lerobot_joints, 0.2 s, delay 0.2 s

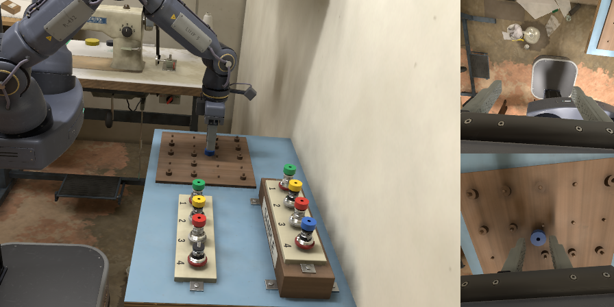R joints -10 48 -2 85 -23 53 25, 536 -141 896, 0 0 -100, -2 -100 0, 36. L joints -21 1 -4 105 -19 80 21, 356 207 1123, 0 0 -100, 0 -100 0, 110. Torso joints 531. Base. Camera 429 -1270 1451, 13 88 -46, 99 -9 11
{"right_j1.pos": -9.7, "right_j2.pos": 47.8, "right_j3.pos": -2.0, "right_j4.pos": 84.9, "right_j5.pos": -23.2, "right_j6.pos": 52.8, "right_j7.pos": 24.7, "right_grip.pos": 33, "left_j1.pos": -20.7, "left_j2.pos": 1.1, "left_j3.pos": -4.3, "left_j4.pos": 105.1, "left_j5.pos": -19.5, "left_j6.pos": 80.3, "left_j7.pos": 20.7, "left_grip.pos": 100, "t1.pos": 530.9, "forward.pos": 0.0, "left.pos": 0.0, "turn_left.pos": 0.0}

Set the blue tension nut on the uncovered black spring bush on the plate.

{"right_j1.pos": -9.4, "right_j2.pos": 47.7, "right_j3.pos": -2.0, "right_j4.pos": 85.1, "right_j5.pos": -23.2, "right_j6.pos": 52.6, "right_j7.pos": 24.5, "right_grip.pos": 33, "left_j1.pos": -20.7, "left_j2.pos": 1.1, "left_j3.pos": -4.3, "left_j4.pos": 105.0, "left_j5.pos": -19.5, "left_j6.pos": 80.3, "left_j7.pos": 20.7, "left_grip.pos": 100, "t1.pos": 530.9, "forward.pos": 0.0, "left.pos": 0.0, "turn_left.pos": 0.0}
